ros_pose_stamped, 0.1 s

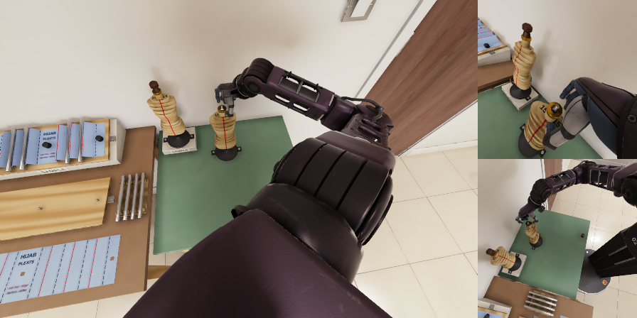R 431 -359 259, 11 29 -95, 93 -35 0, 33, tips 13 7 92, 13 69 91, 5 37 58, -8 35 51, -18 33 46. Base. Head -49 61. Camera 93 -53 729, 32 -37 -87, -76 -65 0
pose: {position: {x: 0.4308, y: -0.3586, z: 0.2593}, orientation: {x: -0.813, y: -0.561, z: -0.128, w: 0.090}}
gripper: {position: 0.0329}
thumb: {thumb_x: 0.0128, thumb_y: 0.0075, thumb_z: 0.0918}
index: {index_x: 0.0128, index_y: 0.0694, index_z: 0.0914}
middle: {middle_x: 0.0053, middle_y: 0.0366, middle_z: 0.0584}
ring: {ring_x: -0.0082, ring_y: 0.0350, ring_z: 0.0509}
little: {little_x: -0.0185, little_y: 0.0335, little_z: 0.0456}
base: {forward: 0.0000, left: 0.0000, turn_left: 0.000}
head: {pan: -0.858, tilt: 1.058}

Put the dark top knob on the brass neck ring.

pose: {position: {x: 0.4177, y: -0.3815, z: 0.2679}, orientation: {x: -0.804, y: -0.575, z: -0.123, w: 0.092}}
gripper: {position: 0.0317}
thumb: {thumb_x: 0.0128, thumb_y: 0.0095, thumb_z: 0.0908}
index: {index_x: 0.0131, index_y: 0.0699, index_z: 0.0920}
middle: {middle_x: 0.0053, middle_y: 0.0366, middle_z: 0.0611}
ring: {ring_x: -0.0082, ring_y: 0.0353, ring_z: 0.0528}
little: {little_x: -0.0174, little_y: 0.0324, little_z: 0.0479}
base: {forward: -0.0002, left: -0.0001, turn_left: 0.000}
head: {pan: -0.857, tilt: 1.058}
